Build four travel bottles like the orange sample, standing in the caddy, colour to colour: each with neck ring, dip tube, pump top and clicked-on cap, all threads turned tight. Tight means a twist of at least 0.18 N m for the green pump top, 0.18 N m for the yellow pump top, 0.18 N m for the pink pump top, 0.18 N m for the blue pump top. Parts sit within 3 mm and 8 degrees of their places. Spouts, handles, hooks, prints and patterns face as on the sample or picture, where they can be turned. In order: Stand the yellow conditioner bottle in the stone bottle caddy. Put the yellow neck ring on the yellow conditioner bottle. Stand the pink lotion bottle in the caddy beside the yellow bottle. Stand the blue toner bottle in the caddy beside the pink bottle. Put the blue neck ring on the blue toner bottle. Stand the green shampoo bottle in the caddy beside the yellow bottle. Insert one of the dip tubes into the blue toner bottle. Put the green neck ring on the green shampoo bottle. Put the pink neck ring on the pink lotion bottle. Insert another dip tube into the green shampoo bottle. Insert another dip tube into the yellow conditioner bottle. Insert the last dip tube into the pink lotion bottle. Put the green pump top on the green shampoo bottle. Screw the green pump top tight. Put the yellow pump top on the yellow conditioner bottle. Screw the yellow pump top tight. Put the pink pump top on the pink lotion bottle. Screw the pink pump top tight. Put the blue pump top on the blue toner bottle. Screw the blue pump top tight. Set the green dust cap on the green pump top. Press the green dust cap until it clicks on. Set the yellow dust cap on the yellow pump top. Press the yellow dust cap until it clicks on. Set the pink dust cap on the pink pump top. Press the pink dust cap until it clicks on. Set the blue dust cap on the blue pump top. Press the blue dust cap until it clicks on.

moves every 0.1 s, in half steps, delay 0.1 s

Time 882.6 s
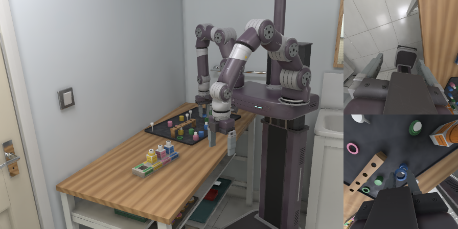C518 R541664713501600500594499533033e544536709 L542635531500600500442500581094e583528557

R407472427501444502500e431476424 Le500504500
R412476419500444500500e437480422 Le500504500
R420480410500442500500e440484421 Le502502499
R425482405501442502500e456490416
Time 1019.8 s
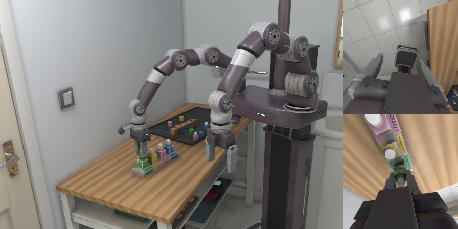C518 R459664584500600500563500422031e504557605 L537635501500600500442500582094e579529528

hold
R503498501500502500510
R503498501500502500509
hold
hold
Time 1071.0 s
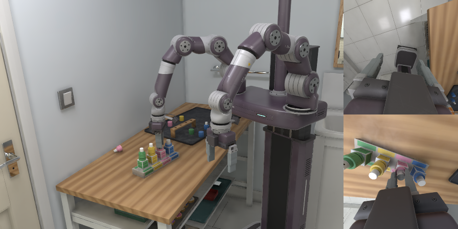C518 R480663608500600500528500596024e511543617 L537635501500600500442500582094e580529528

R503500501498620501500
R503500501498622501500
R502498499499622498500
R502498499499620498500
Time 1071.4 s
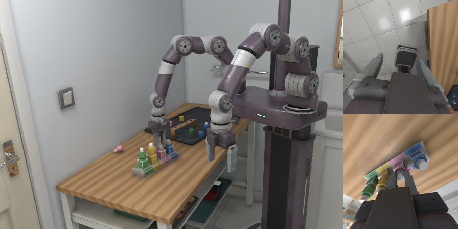C518 R480663608500600500592500539024e511544618 L537635501500600500442500582094e580529528

R500498500498620501500
R501498502498620501500
R503498501500620500500
R503498501500612500500
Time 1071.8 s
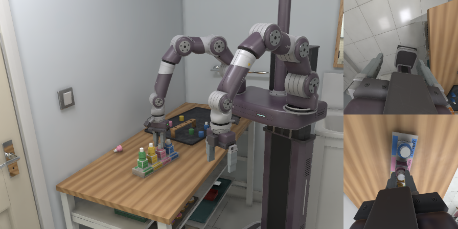C518 R480663608500600500588500453024e511544618 L537635501500600500442500582094e580529528

R502498499500572500500
R502498499500528500500
hold
hold
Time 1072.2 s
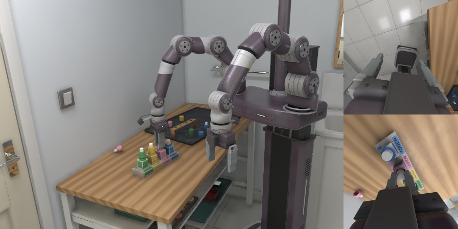C518 R480663608500600500550500414024e511544618 L537635501500600500442500582094e580529528

R503498501500498500514
hold
hold
hold
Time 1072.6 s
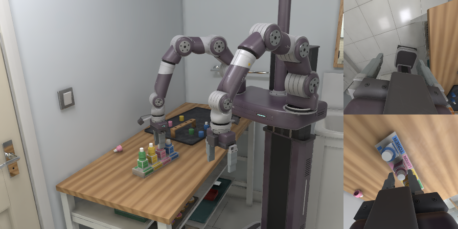C518 R480663608500600500551500414038e511544618 L537635501500600500442500582094e580529528

R502498499501494502500
R502498499501460502500
R502498499500422500500
R503498501500404500500
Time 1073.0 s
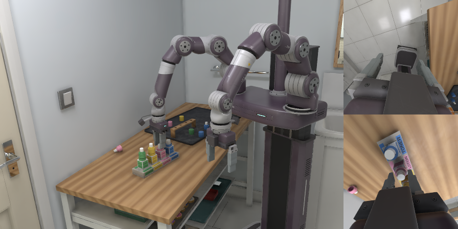C518 R480663608500600500567500426038e511544617 L537635501500600500442500582094e580529528

R503498501500400500500
R503498501500400500500
R500498500500400500500
R502498499501400502500
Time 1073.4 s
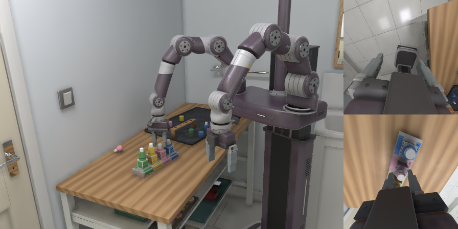C518 R480663608500600500600500490038e511544618 L537635501500600500442500582094e580529528

R503498501501400502500
R503498501502400499500
R502498499502406499486
R502498499500440500500
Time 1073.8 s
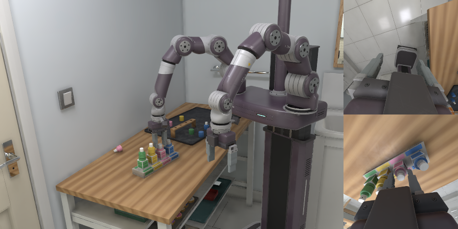C518 R480663608500600500575500566027e511544617 L537635501500600500442500582094e580529528

hold
hold
R503498501500508500500
R503498501500542500500
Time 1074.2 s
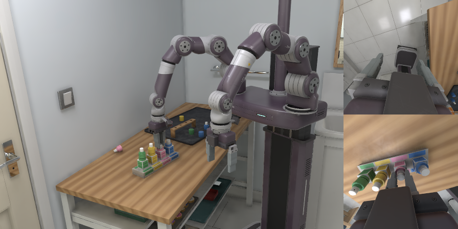C518 R480663608500600500570500571024e511544618 L537635501500600500442500582094e580529528

R502500499500578500500
R502500499500596500500
R502498499498600501500
R503498501498600501500
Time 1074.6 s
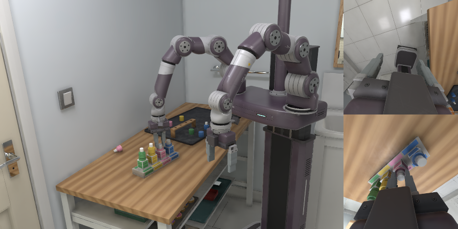C518 R480664608500600500597500524024e511544617 L537635501500600500442500582094e580529528

R503498501500600500500
R503498501500600500500
R500498500498600501500
R500498500498600501500
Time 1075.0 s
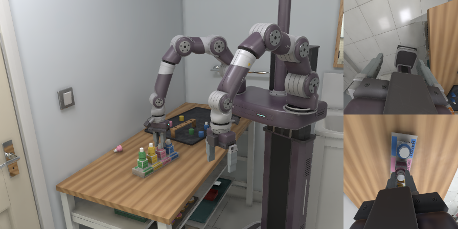C518 R480664608500600500588500452024e511544617 L537635501500600500442500582094e580529528

R503498501500594500500
R503498501500560500500
hold
hold
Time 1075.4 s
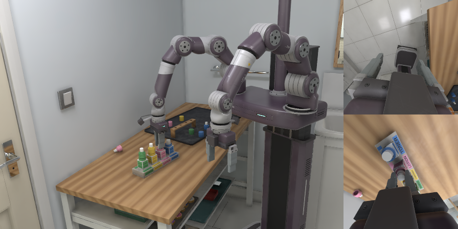C518 R480664608500600500551500414024e511544618 L537635501500600500442500582094e580529528

hold
R502498499500500500516
hold
hold
hold
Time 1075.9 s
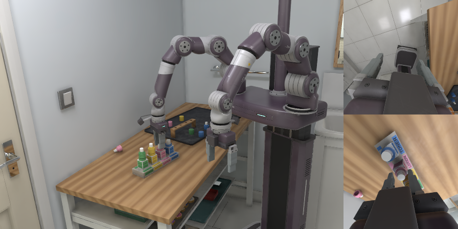C518 R480664608500600500550500414040e511544618 L537635501500600500442500582094e580529528

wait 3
R503498501500500500497
R503498501500474500500
R503498501501430502500
R502498499501398502500
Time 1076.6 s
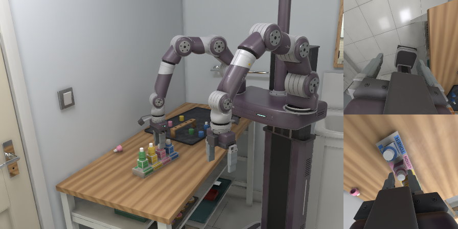C518 R480664608500600500562500422037e511544618 L537635501500600500442500582094e580529528

R502498499502388499500
R502498499502386499500
R503498501500386500500
R503498501500386500500
